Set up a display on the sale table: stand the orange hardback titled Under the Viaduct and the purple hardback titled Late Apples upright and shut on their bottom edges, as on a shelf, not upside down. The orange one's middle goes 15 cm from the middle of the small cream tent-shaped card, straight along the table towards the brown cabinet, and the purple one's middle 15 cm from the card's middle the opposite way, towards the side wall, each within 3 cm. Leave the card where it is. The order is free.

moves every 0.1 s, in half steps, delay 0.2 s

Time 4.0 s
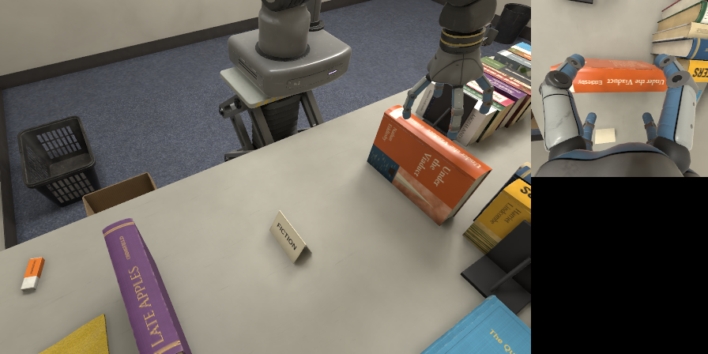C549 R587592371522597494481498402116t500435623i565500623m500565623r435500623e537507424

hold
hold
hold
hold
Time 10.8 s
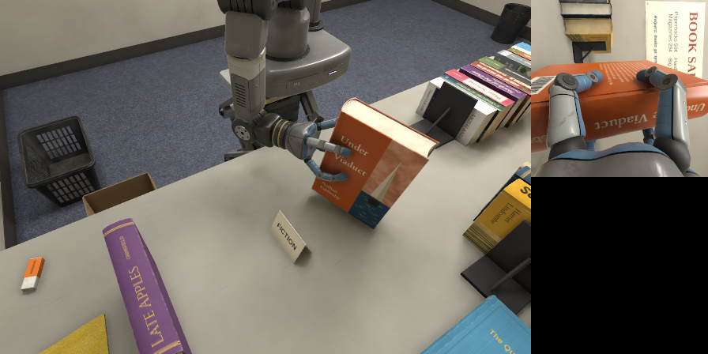C549 R542609359584488448455430444067t500461622i539500623m500541623r458500623e495546391

R495496506492500494500i456501477m499454478r546501478
Ri456501477m499454478r546501478
Ri456502477m499454478r547502477
R500494500i456502477m499454478r547502477
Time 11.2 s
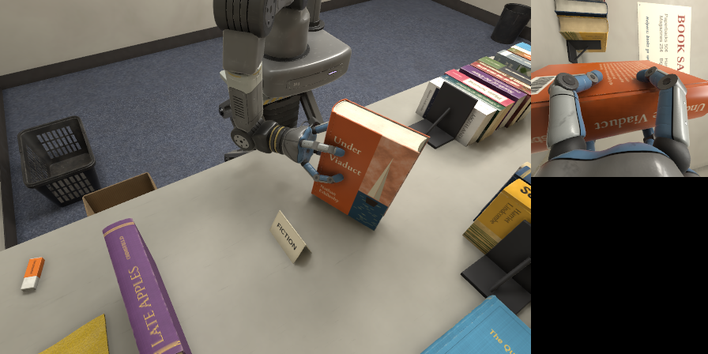C549 R540610360583481448451429449067t500461622i539500622m500541623r458500623e493553390

Ri456502477m499454477r547502477
Ri456502477m498454477r547502477
R500504503i456502477m498454477r547502477
R500514503i456502477m498454477r547502477
R499516502500500497500i456502477m498454477r547502477
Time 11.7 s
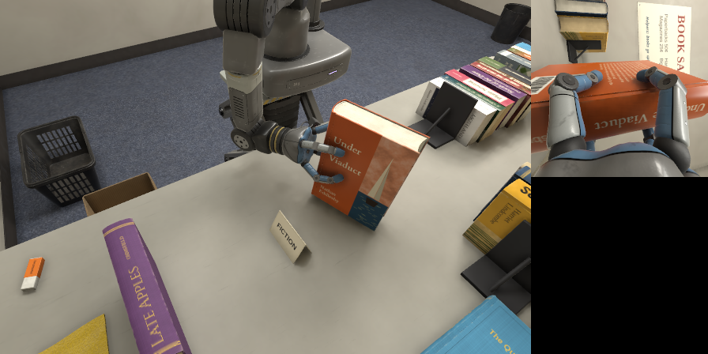C549 R540610360583481448452429449067t500461622i539500622m500541623r458500623e493553390

R499514502i456502477m498454477r547502477
R497510503i456502477m498454477r547502477
R500508503i456502477m498454478r546502477
Ri456502477m498454477r546502477
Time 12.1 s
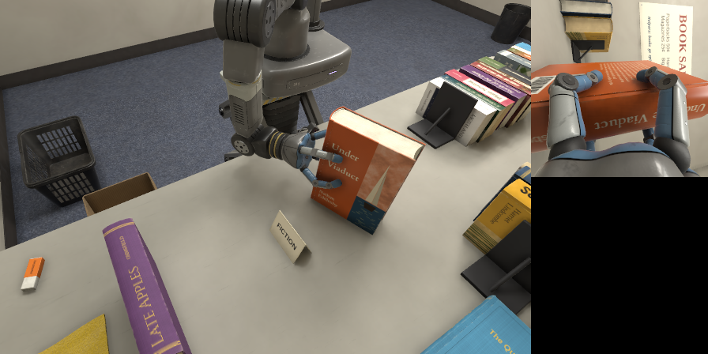C549 R540615360583480448451430448067t500461622i539500622m500541623r458500623e493557389

Ri456502477m498454477r546502477
Ri456502477m498454477r546502477
R502504501i456502477m498454477r546502477
R502508501500500503500t500524492i464502485m498463486r537502486
R502506501t500508499i487501498m499486498r514501498
R499502502t500499500i501500500m500501500r499500500
R499500502500500500500t500497500i503500500m500503500r497500500
R496496502t500495500i504500500m500504500r496500500
